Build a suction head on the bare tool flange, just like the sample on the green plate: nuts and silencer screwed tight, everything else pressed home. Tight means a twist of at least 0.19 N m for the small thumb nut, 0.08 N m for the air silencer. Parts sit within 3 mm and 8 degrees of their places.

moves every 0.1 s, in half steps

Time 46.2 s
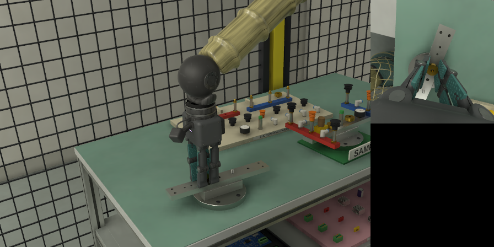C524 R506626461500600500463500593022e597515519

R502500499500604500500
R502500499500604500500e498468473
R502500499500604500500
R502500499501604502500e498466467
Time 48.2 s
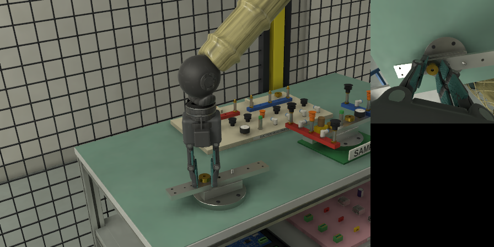C524 R506626461500600500600500508030e596499501

R502500499502396499500e501534547
R500500500502396499500
R500502500500396500500e503534540
R500500500500396500500
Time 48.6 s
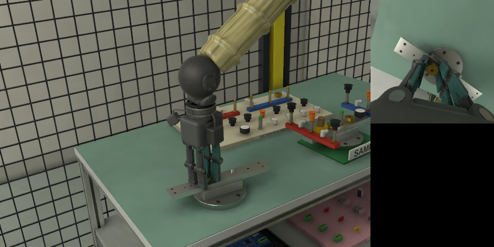C524 R506626461500600500564500577030e597506510

R500500500500396500500e503534535
R500500500500396500500
R500502500500396500500e500534528
R500500500502396499500e503536529
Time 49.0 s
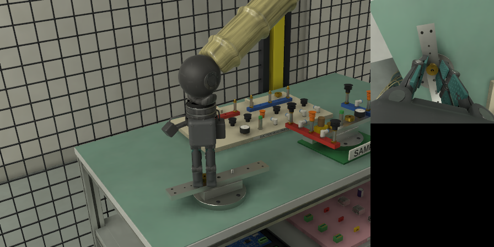C524 R506626461500600500500500600030e597513517

R500500500502396499500
R499502498500396500500e502532523
R499500498500396500500
R502500499500396500500e504528520
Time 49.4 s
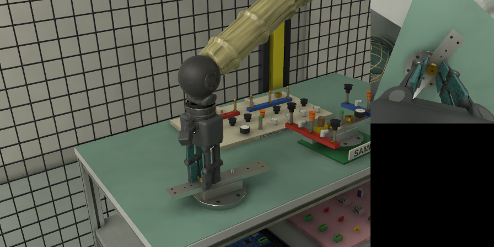C524 R506626461500600500423500564030e598520522

R502500499500396500500
R500502500500396500500e502528516
R500500500500398500500
R500500500500410500500e502520512
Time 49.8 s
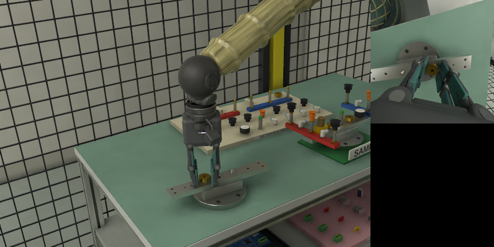C524 R506626461500600500400500490030e598525526

R500500500500424500500
R500500500500444500500e500516506
R499500498501464502470
R502500499500480500500
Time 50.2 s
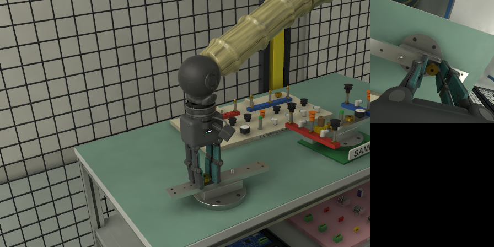C524 R506626461500600500414500449028e598528527

R502500499500492500500
hold
hold
hold
hold
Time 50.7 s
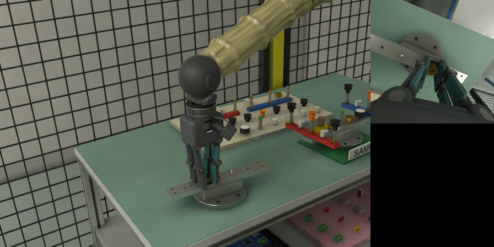C524 R506626461500600500416500446020e598528527

R500500500500528500500
R500500500500558500500e498492494
R500500500500582500500
R500500500500596500500e498482490
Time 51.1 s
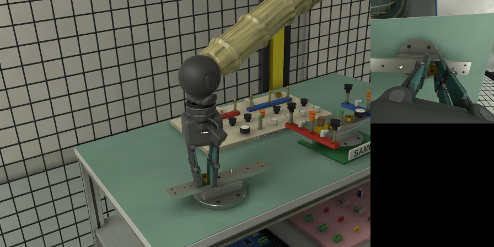C524 R506626461500600500402500481020e598526526

R500500500500600500500
R500500500500602500500e499476487
R500500500500602500500
R500500500500602500500e498474484
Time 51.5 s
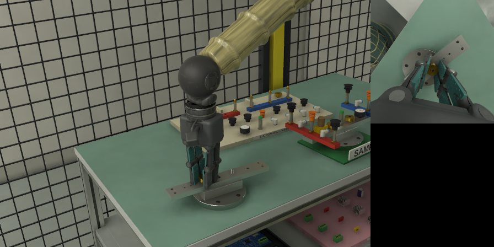C524 R506626461500600500416500554020e598521523

R502500499500604500500
R500500500498606501500e499470481
R500500500498608501500e498472479
R500500500500608500500e499470477
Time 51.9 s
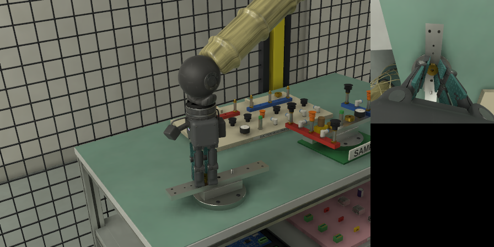C524 R506626461500600500481500598020e597515518

R500500500500608500500
R500500500500608500500e497468469
R500500500500608500500
R500500500500606500500e497468465
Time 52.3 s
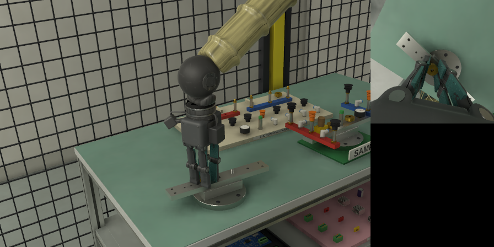C524 R506626461500600500558500581020e597507511

R500500500501598502500
R500500500501584502500e500474472
R500500500500564500500
R500500500501544502500
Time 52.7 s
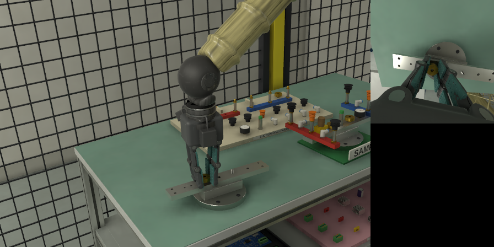C524 R506626461500600500596500528020e596502505

R500500500501524502500
hold
hold
R500500500500502500514
